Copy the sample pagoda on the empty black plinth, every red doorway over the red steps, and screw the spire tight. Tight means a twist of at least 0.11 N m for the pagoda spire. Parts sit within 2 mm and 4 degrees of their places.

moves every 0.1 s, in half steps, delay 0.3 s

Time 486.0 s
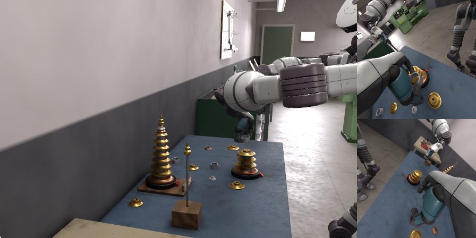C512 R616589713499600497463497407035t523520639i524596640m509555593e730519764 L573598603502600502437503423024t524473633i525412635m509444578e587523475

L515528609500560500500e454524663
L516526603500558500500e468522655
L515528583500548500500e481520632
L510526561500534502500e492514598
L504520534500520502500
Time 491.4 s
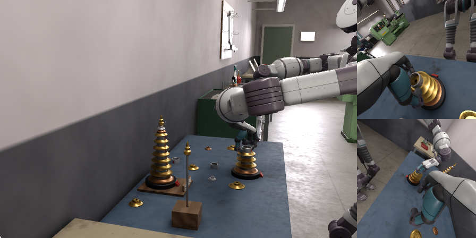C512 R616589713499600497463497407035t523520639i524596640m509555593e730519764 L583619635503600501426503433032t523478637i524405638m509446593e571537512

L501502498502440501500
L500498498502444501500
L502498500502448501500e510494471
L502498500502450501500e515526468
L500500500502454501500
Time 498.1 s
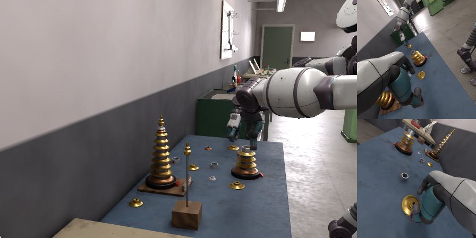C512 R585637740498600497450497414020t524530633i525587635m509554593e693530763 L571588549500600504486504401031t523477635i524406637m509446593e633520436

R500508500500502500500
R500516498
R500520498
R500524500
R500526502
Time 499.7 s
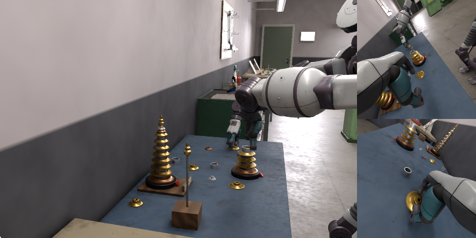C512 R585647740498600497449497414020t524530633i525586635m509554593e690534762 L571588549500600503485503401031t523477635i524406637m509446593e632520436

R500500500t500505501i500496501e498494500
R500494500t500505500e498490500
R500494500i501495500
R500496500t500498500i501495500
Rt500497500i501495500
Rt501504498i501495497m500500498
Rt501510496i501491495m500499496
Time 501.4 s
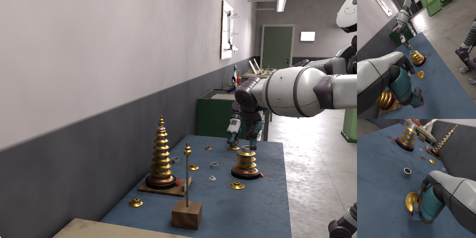C512 R585646740498600497449497414014t524533634i526580636m509554583e690533762 L571588549500600503485503401031t523477635i524406637m509446593e632520436

R495452460500490500500t501515493i503484492m500502498
R491450434500486500500t501517492i503483491e494478501
R487452407500480500500e475478498
R484454389498476500500e464482494
R483454381498474500500e457484491
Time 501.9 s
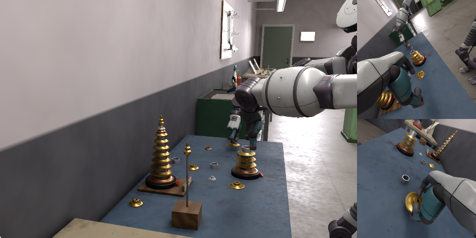C512 R584636732498600497455497411015t524533634i526580636m509556578e691529763 L571588549500600503485503401031t523477635i524406637m509446593e632520436

R484458378500474500500e448486487
R485456380500474498500e445486486
R483454381498474499500e434486480
R484458378498474499500e431486477
R482456379500476500500e428484474
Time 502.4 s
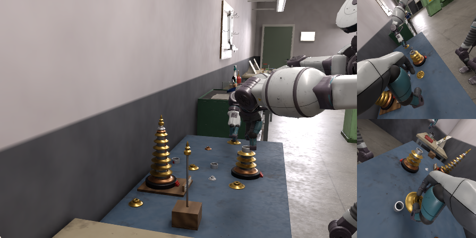C512 R581626704499600497474497403015t524533634i526580636m509556578e682525761 L571588549500600503485503401031t523477635i524406637m509446593e632520436

R483456381500476500500e427486470
R485458380498474500500e422486465
R483454381498474500500e419482459
R487458380500474498500e415486452
R483456383500476500500e416486446
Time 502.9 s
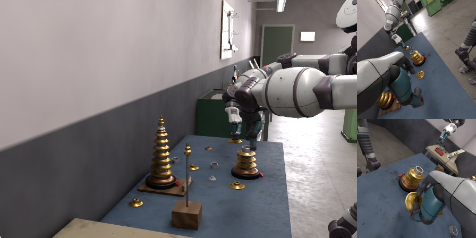C512 R575613669499600497500497400015t524533634i526580636m509556578e659520753 L571588549500600503485503401031t523477635i524406637m509446593e632520436

R484462389498476500500e422486446
R489476408498480500500e433494450
R491486432500486500500e450498460
R493492463500492500500e475500479
R498502484e490504492
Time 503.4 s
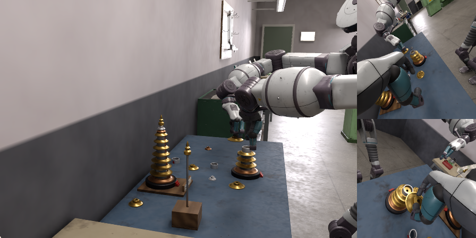C512 R572604640501600497522497402015t524533634i526580636m509556578e638517739 L571589549500600503485503401031t523477635i524406637m509446593e632520436

Re498502499
R502500500498500500500
hold
hold
hold
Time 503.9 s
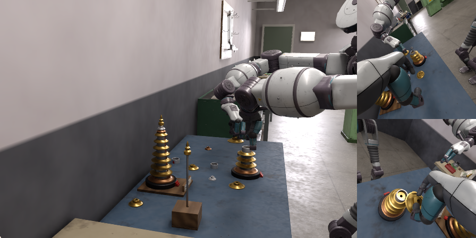C512 R571604634501600497525497403015t524533634i526580636m509556578e634517736 L571588549500600503485503401031t523477635i524406637m509446593e632520436

R500498500
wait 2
R506500501
R514500499
R526504498
R536506498e515494513
R545508500e520494516
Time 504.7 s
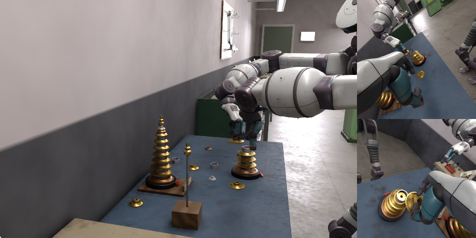C512 R572604634501600496525496403015t524533634i526580636m509556578e635518737 L571588549500600503485503401031t523477635i524406637m509446593e633520436

R545508498e520498516
R536512498e515502511
R524512498
R512512499
R506516501
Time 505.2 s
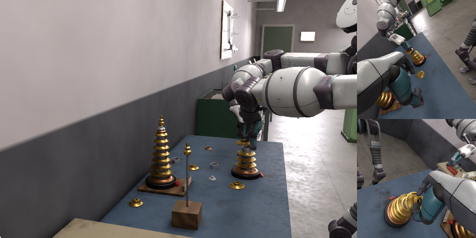C512 R583607634501600497525497403015t524533634i526580636m509556578e639517740 L571588549500600503485503401031t523477635i524406637m509446593e633520436

R502516500
R500512500
R502508500
R500504500
R500502500
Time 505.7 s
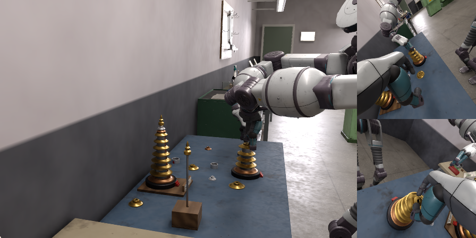C512 R584611634501600497525496403015t524533634i526580636m509556578e640519740 L571588549500600503485503401031t523477635i524406637m509446593e632520436

hold
hold
R500504500t500509496i502491496
Rt500500501i500499500
Rt500499500i500501500
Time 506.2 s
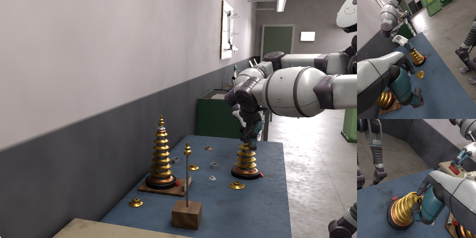C512 R584612634501600497525497403015t524533634i526580636m509556578e640520740 L571588549500600503485503401031t523477635i524406637m509446593e632520436

hold
Rt500498500i500502500
R500500500t500498500i500502500
Rt500494500i499505500m500500501
Rt500493499i499509499m500499506
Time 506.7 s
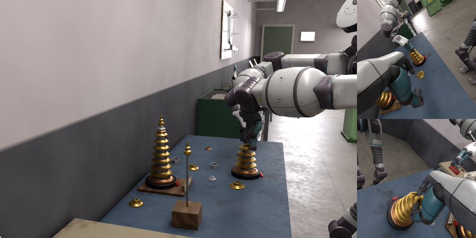C512 R584612634501600497525497403016t524532634i526581636m509556578e640520740 L571588549500600503485503401031t523477635i524406637m509446593e632520436

Rt500493501i499509499m500499507
Rt500497500m500500507
Rm500500507
Rm500500506
R500496500m500499505
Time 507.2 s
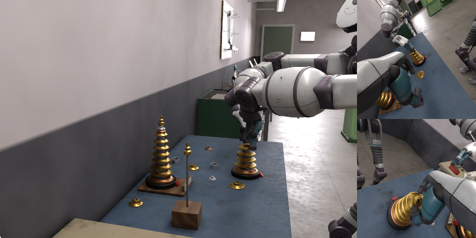C512 R584612634501600497525496403029t524524634i525591635m509555584e640520740 L571588549500600503485503401031t523477635i524406637m509446593e632520436

R500492500
R500482500
R498470500m500500501e503478503
R487466505500502500500
R470474513500508500500
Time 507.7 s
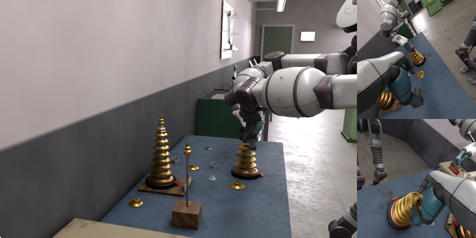C512 R584610634501600497525496403029t524524634i525593635m509554592e640519741 L571588549500600503485503401031t523477635i524406637m509446593e632520436

R448494524500514500500
R424514536500520500500e490508492
R406532544500524500500e482514486
R394540547500526500500e480522484
R392542548500528502500e477530481
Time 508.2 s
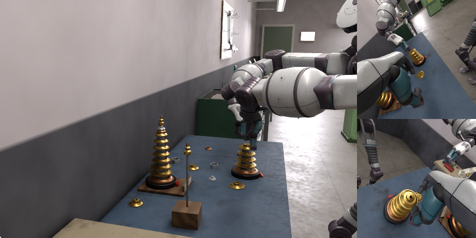C512 R576606637500600496518496402029t524524634i525593635m509554593e641517741 L571588549500600503485503401031t523477635i524406637m509446593e633520436

R392544550502528501500e474530477
R390540550502528501500e471528472
R390544550500528502500e468532468
R389542550501530504500e467532464
R390544550503530503500e464536459
